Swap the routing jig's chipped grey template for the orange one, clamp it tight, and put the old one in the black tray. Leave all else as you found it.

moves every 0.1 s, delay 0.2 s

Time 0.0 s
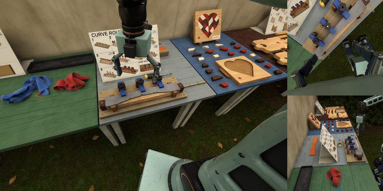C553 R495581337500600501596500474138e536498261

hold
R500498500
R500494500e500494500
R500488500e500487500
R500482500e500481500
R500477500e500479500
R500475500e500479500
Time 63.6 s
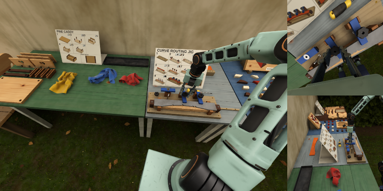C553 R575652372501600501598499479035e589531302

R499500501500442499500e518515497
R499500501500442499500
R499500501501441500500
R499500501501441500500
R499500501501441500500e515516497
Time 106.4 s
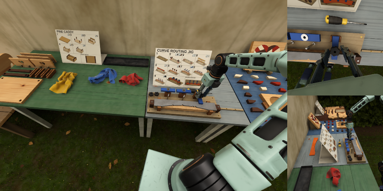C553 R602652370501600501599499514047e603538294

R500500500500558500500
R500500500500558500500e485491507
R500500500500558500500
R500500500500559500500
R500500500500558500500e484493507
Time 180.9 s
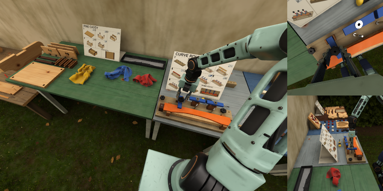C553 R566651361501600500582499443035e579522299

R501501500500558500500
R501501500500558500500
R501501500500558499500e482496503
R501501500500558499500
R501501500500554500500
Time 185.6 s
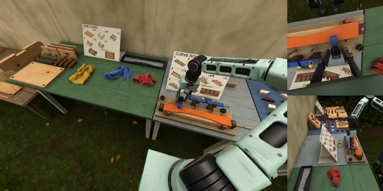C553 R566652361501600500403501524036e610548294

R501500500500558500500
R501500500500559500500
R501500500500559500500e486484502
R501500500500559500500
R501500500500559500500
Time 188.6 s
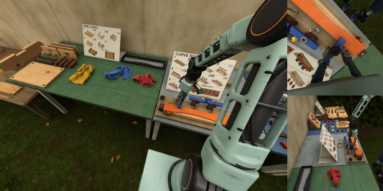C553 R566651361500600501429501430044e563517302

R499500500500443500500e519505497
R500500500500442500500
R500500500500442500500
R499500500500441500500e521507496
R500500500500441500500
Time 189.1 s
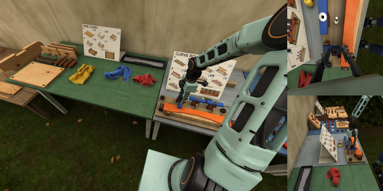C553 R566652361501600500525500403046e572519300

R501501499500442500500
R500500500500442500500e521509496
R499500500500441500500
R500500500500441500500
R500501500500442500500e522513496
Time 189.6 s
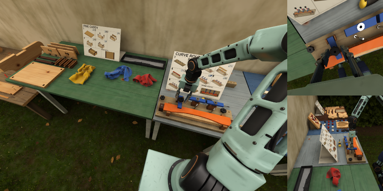C553 R566652361501600501595499470046e581523298

R500501500500442500500
R500500500500441500500
R500500500500442500500e521516496
R500500500500442500500
R500501500500441500500
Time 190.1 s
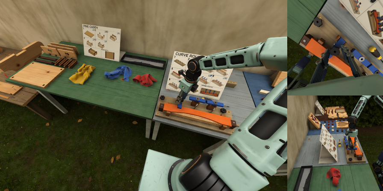C553 R566652361501600501569499573046e593529296

R500501500500442500500e518517498
R500500500500441500500
R500500500500441500500e516518497
R499500500500442500500
R500500500500442500500e514518498
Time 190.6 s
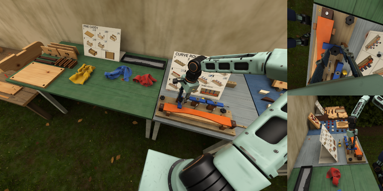C553 R566652361501600500454500589046e605541294

R500500500501441500500
R500501500501445500500e511516498
R500500500500466500500
R500500500500489500500
R500500500
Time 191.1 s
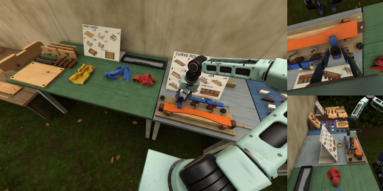C553 R566652361501600500401501516046e610548293

hold
R500500500500502500474
R500500500500507500500
R500500500500515500500
R500500500499533500500e494492501
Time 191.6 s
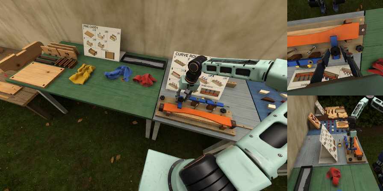C553 R566652361501600500401501515040e611549293

R500500500499550500500
R500500500500557500500e488484502
R500500500500558500500
R501500500500559500500e486483503
R501500500500559500500
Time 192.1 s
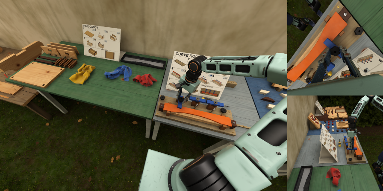C553 R566652361501600501441500581034e607543294

R501500500499559500500
R501500500499559500500e483484504
R501500500499558500500
R501500500499558500500e482486504
R501500500499558500500
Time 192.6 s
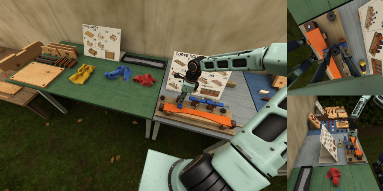C553 R566652361501600501547499588034e598534295

R501500500499558500500
R501500500499559500500e481489504
R501500500500559500500
R501500500500558500500
R501500500500558500500e482491503
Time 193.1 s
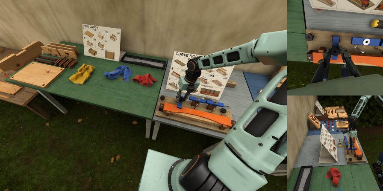C553 R566652361502600500600498496034e587526298

R501500500500558500500
R501500500500559500500
R501500500500559500500
R501500500500559500500e482493503
R501500500500559500500
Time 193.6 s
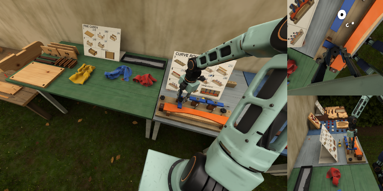C553 R566652361501600500530500405034e573520300

R501500500500559500500
R501500500500559499500e481495503
R501500500500554499500
R501500500500533499500
hold
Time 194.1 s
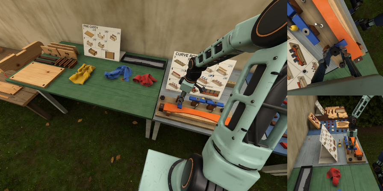C553 R566652361500600500428500430034e563517302

hold
R501500500500500499500
hold
R501500500500498499511
R501500500500493499500
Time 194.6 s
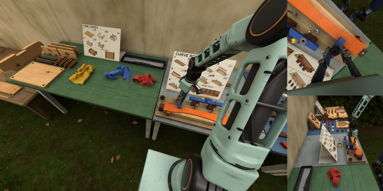C553 R566652361500600501422500438034e562517302

R500500500500485500500
R499500500500467500500
R499500500500450500500
R500500499500442500500e520505496
R500500500500442500500
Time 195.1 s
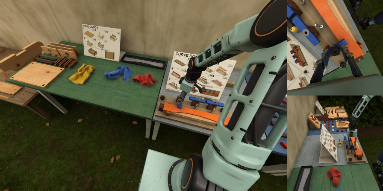C553 R566652361501600501450501413046e564518302

R500500500500442500500
R500501500500442500500e522507496
R500501499500442500500
R500500500500442500500
R500500500500442500500e521510496
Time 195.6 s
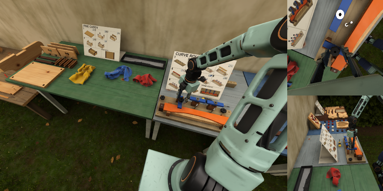C553 R566652361501600500565500424046e577521299

R500500500500442500500
R500500500500442500500
R499500500500441500500e523513496
R500501500500441500500
R501501500500442500500
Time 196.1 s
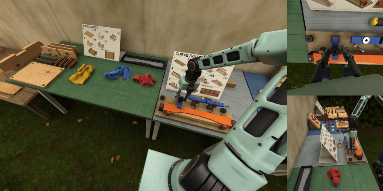C553 R566652361501600501599498514046e586525297

R500500500500441500500e520516497
R500500500500441500500
R500500500500442500500e518517497
R500500500500442500500
R500501500500442500500e516518498
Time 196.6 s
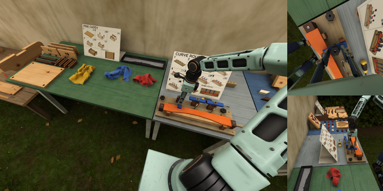C553 R566652361501600501519499598046e600536295

R500501500500442500500
R500500500500442500500e515518498
R500500500500441499500
R500500500501441500500e512518498
R499500500500446500500
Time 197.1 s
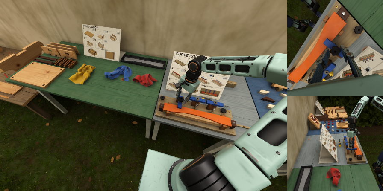C553 R566652361501600500428501569046e607543294

R500500500500467500500
R500501500500488500500
R500500500
hold
R500500500500501500474
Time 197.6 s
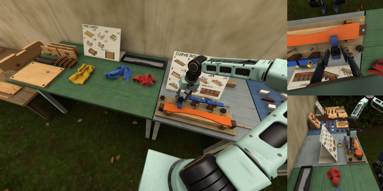C553 R566652361501600500401501512046e610549293

R500500500500506500500
R500500500500515500500e499498500
R500500500500533500500
R500500500500550500500e491486501
R500500500500558500500
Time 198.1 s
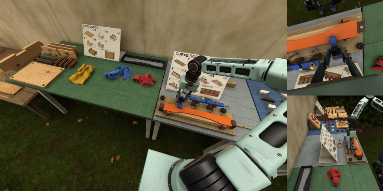C553 R566652361501600500407501538035e609547294

R500500500500559500500e487483502
R501500500500559500500
R501500500500559500500
R501500500500559500500e485483502
R501500500500558500500
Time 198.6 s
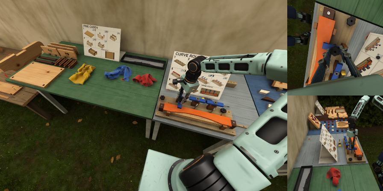C553 R566652361501600501493500600035e602538295

R501500500500559500500
R501500500500559500500e481485503
R501500500499559500500
R501500500499558500500
R501500500499558500500e481487504
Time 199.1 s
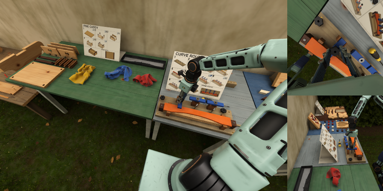C553 R566652361501600501587499550035e592529297

R501500500500559500500
R501500499500558500500e481489504
R501500499500559500500
R501500499500559500500
R501500500500559500500e481493504
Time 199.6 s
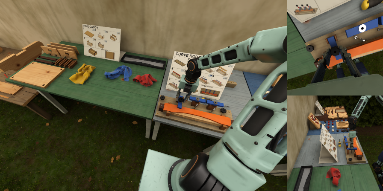C553 R566652361501600501588499453035e583524298

R500500500500559500500
R501500500500558500500
R501500500500558500500
R501500500500558500500e482495503
R500500500500558500500
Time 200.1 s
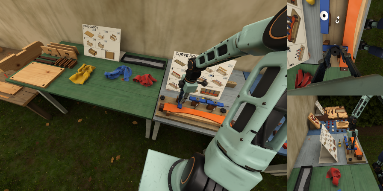C553 R566652361501600500485500401035e569519301

R500500500500554500500
R500500500500534500500
R501500500500512500500
hold
hold
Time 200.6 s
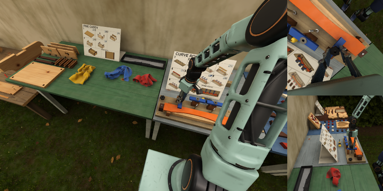C553 R566652361500600501422501438035e562517302

R500500500500493500511
R500500500500484500500e508501499
R500500500500466500500
R500500500500450500500
R500500500500443500500e519505496
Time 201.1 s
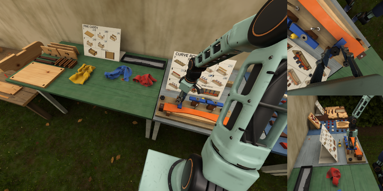C553 R566652361500600501441501419046e565518302

R500500500500442500500
R500500500500442500500
R500500500500442500500e521507496
R500501499500441500500
R500501500500442500500
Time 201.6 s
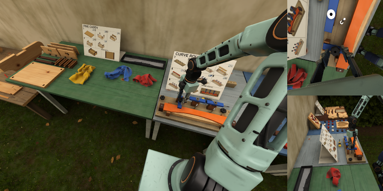C553 R566652361501600500536500407046e573520300

R500500500500442500500e522510496
R500500500500442500500
R500500500500441500500
R499500500500441500500e522514496
R500500500500442500500
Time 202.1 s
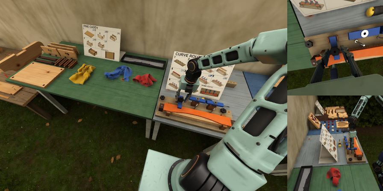C553 R566652361501600501600499503046e587526298

R501501500500442500500
R500501500500442500500e520516497
R499500500500442500500
R500500500500442500500e518517497
R500500500500442500500
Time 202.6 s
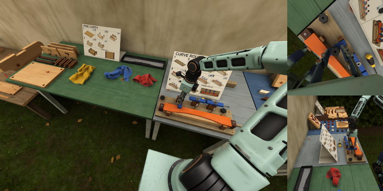C553 R566652361501600500541499591046e598534295

R500501500500441500500e517518497
R500500500500442500500
R500500500500442500500e514518498
R500501500500441500500
R500501499500442500500e512517498
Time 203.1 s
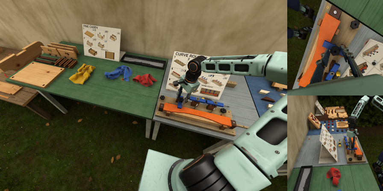C553 R566652361501600500445500583046e605542294

R500500500501446500500
R500500500501467500500
R500500500500488500500
hold
hold
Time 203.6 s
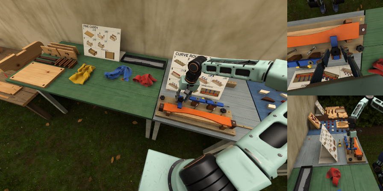C553 R566653361501600500401501513046e611550293

R500500500500506500474
R500500500500515500500e498498501
R500500500500531500500
R500500500500547500500e492487501
R500500500500554500500
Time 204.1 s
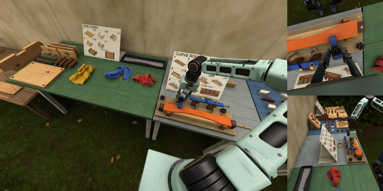C553 R566653361501600500404500528036e610549294

R500500500500555500500e488484502
R500500500500555500500
R500500500500556500500e487484502
R501500500500555500500
R501500500500555500500
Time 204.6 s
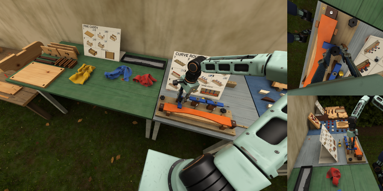C553 R566653361501600501474500597035e605541294

R501500500499555500500e484485503
R501500500499555500500
R501500500500555500500e483486503
R501500500500555500500
R501500500499555500500
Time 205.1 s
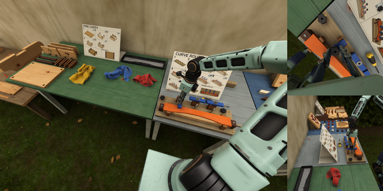C553 R566653361501600501578498563035e594531296

R501500500499554500500e482489504
R501500500500555500500
R501500500500555500500
R501500500500555500500e483491503
R501500499500555500500
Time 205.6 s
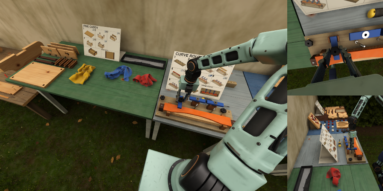C553 R566652361502600500597499474035e585525298

R501500499500555500500
R501500500500556500500
R501500500500556500500e483494503
R501500500500552500500
R501500500500533500500
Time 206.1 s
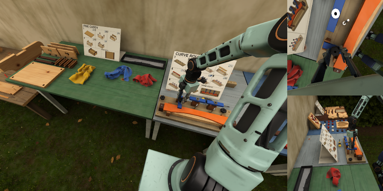C553 R566652361501600500526500404035e575520300

R500500500500512499500
hold
R500500500500501500500
hold
R500500500500502500500
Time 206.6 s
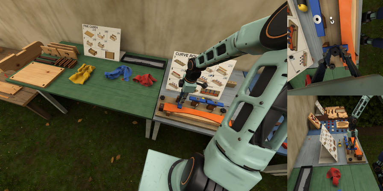C553 R566652361501600500488500401035e570519301

R500500500500510500500
R500500500500520500500
R499500500500524500500
R499500500500525500500
R500500500500525500500e495499501
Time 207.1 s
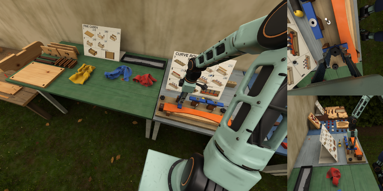C553 R566652361501600500465501406034e567518302

R500500500500525500500
R500500500500521500500
R500500500500515500500
R500500501500509500500
R500500501500505500500
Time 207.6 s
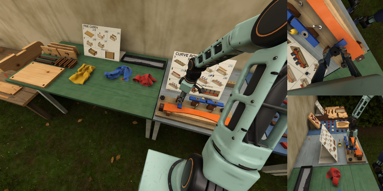C553 R566652361501600501434501425034e565518302

hold
hold
R500500500500503500512
hold
hold
hold
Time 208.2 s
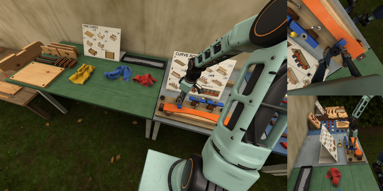C553 R566652361501600501432501426035e564518302

hold
R500500500
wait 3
R500489500
R501480500500499500500
R508481500500496500500
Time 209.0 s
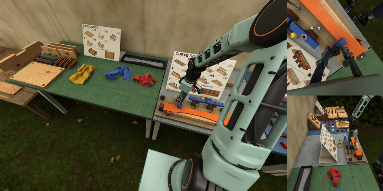C553 R566652361501600501431501428046e564518302

R518487502500491500500
R534494503499484500500
R547498504500478500500
R551501504500477501500e533511497
R547500504500478500500e531512497
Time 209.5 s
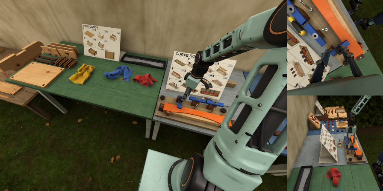C553 R574644362501600500442501419046e567515297

R534503503500484499500
R519505502500490499500
R507503501
R502501500
hold
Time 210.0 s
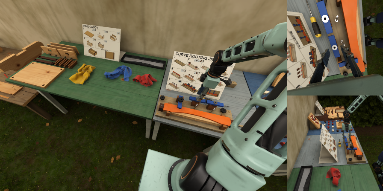C553 R595645363501600500472500404046e581521297

hold
R499508500500500500494
R499515500
R499516500
R499512500
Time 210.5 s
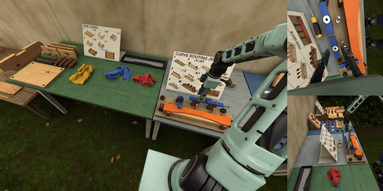C553 R596648363501600500473500404041e581523298

R500510500
R500509500
R500505500
R500501500
hold
